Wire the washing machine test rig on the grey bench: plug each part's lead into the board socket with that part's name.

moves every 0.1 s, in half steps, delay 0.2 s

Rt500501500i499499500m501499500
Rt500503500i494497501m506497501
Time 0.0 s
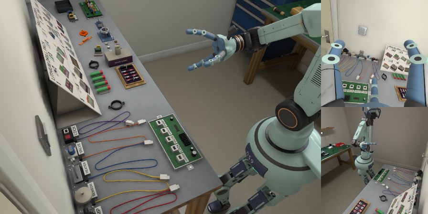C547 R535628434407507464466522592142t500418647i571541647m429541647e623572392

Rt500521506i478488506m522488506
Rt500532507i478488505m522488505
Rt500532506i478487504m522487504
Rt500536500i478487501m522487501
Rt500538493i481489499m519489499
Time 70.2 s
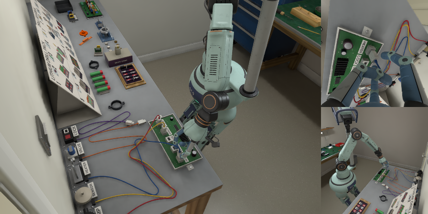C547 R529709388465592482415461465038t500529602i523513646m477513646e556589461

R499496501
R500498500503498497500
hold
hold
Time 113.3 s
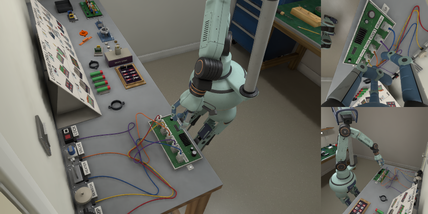C547 R531688410471595486414468459038t500529602i522513647m477513646e559576488

R533474495
R516486497
hold
hold
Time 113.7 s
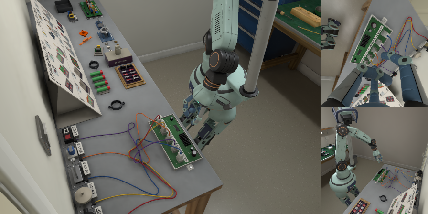C547 R539681408471595486414468459038t500529602i522513647m477513646e562574491

hold
hold
hold
hold
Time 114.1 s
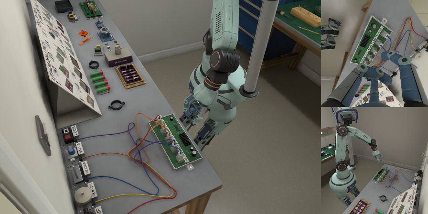C547 R539682408472595486414469459038t500529602i522513647m477513646e562574491

hold
hold
hold
hold
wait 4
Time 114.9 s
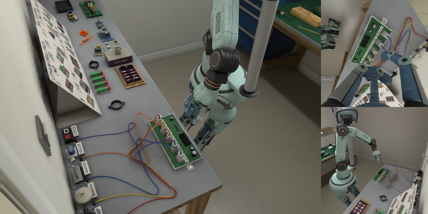C547 R539682408472595486414469459038t500529602i522513647m477513646e562574491

hold
hold
hold
hold
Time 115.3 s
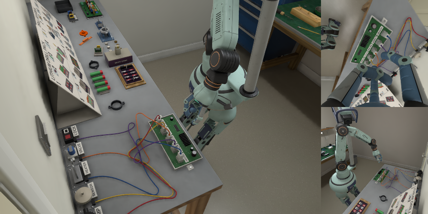C547 R539682408472595486414469459038t500529602i522513647m477513646e562574491

done
